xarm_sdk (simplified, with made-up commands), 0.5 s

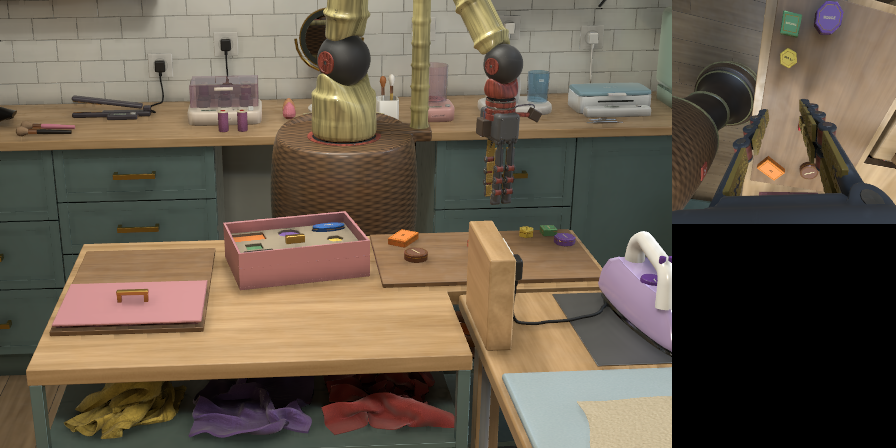R 383 328 120, 0 -2 -100, 95 31 -1, 45. Camera 2557 -10 829, -94 0 -34, 0 100 -1
arm.set_servo_cartesian([383.2, 328.0, 120.1, -179.7, 1.0, 108.1])
arm.set_gripper_position(289)

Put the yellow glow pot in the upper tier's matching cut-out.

arm.set_servo_cartesian([370.6, 404.3, 75.6, -180.0, 0.3, 109.0])
